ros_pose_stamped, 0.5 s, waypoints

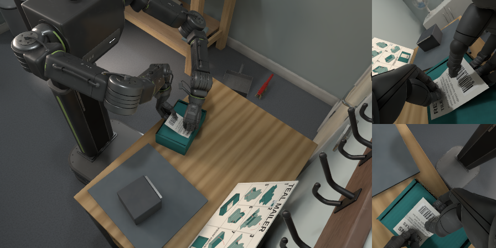R 413 34 917, 80 -1 -61, -60 -18 -78, 18, tips 13 25 104, 17 58 105, 4 53 105, -11 54 103, -23 76 91. L 479 41 897, -1 -2 -100, -28 96 -2, 0, tips 12 -36 104, 17 -43 105, 3 -41 104, -10 -42 102, -23 -44 92. Base. Camera 759 -546 1868, -25 51 -83, 85 52 7
right_pose: {position: {x: 0.4130, y: 0.0340, z: 0.9165}, orientation: {x: -0.688, y: 0.574, z: -0.343, w: 0.282}}
right_gripper: {position: 0.0176}
right_thumb: {thumb_x: 0.0125, thumb_y: 0.0255, thumb_z: 0.1041}
right_index: {index_x: 0.0174, index_y: 0.0578, index_z: 0.1051}
right_middle: {middle_x: 0.0035, middle_y: 0.0535, middle_z: 0.1055}
right_ring: {ring_x: -0.0109, ring_y: 0.0538, ring_z: 0.1026}
right_little: {little_x: -0.0234, little_y: 0.0756, little_z: 0.0911}
left_pose: {position: {x: 0.4794, y: 0.0406, z: 0.8968}, orientation: {x: 0.140, y: -0.990, z: 0.011, w: 0.005}}
left_gripper: {position: 0.0000}
left_thumb: {thumb_x: 0.0120, thumb_y: -0.0361, thumb_z: 0.1039}
left_index: {index_x: 0.0172, index_y: -0.0430, index_z: 0.1055}
left_middle: {middle_x: 0.0029, middle_y: -0.0408, middle_z: 0.1045}
left_ring: {ring_x: -0.0104, ring_y: -0.0420, ring_z: 0.1021}
left_little: {little_x: -0.0234, little_y: -0.0438, little_z: 0.0918}
base: {forward: 0.0000, left: 0.0000, turn_left: 0.000}

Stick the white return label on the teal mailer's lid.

right_pose: {position: {x: 0.3713, y: 0.0287, z: 0.9131}, orientation: {x: -0.693, y: 0.569, z: -0.344, w: 0.279}}
right_gripper: {position: 0.0171}
right_thumb: {thumb_x: 0.0126, thumb_y: 0.0246, thumb_z: 0.1049}
right_index: {index_x: 0.0174, index_y: 0.0548, index_z: 0.1051}
right_middle: {middle_x: 0.0035, middle_y: 0.0545, middle_z: 0.1055}
right_ring: {ring_x: -0.0104, ring_y: 0.0548, ring_z: 0.1020}
right_little: {little_x: -0.0224, little_y: 0.0906, little_z: 0.0833}
left_pose: {position: {x: 0.4795, y: 0.0412, z: 0.8924}, orientation: {x: 0.140, y: -0.990, z: 0.009, w: 0.006}}
left_thumb: {thumb_x: 0.0132, thumb_y: -0.0428, thumb_z: 0.1015}
left_index: {index_x: 0.0169, index_y: -0.0385, index_z: 0.1038}
left_middle: {middle_x: 0.0034, middle_y: -0.0402, middle_z: 0.1044}
left_ring: {ring_x: -0.0104, ring_y: -0.0422, ring_z: 0.1021}
left_little: {little_x: -0.0234, little_y: -0.0444, little_z: 0.0918}
base: {forward: 0.0000, left: -0.0001, turn_left: 0.000}
